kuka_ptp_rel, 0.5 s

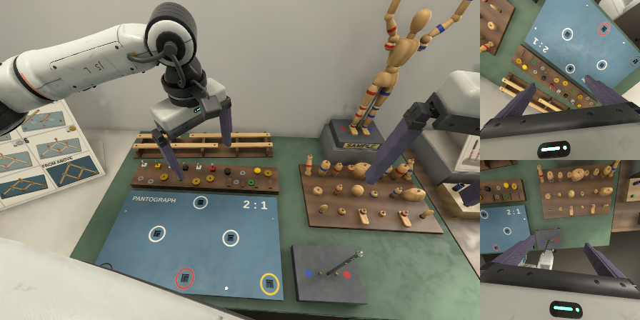R joints 94 47 -69 114 -77 111 -111, 390 -203 300, 0 0 -100, 0 -100 0, 128. L joints 82 46 -72 115 -93 102 -54, 420 189 211, 6 0 -100, -86 52 -5, 128. Torso joints 341. Base. Head 16 50. Camera 144 21 566, 62 18 -76, 28 -96 0

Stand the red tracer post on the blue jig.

L: PTP_REL {A1 -6.78, A2 -0.25, A3 6.01, A4 -0.48, A5 -5.80, A6 2.04, A7 38.06}
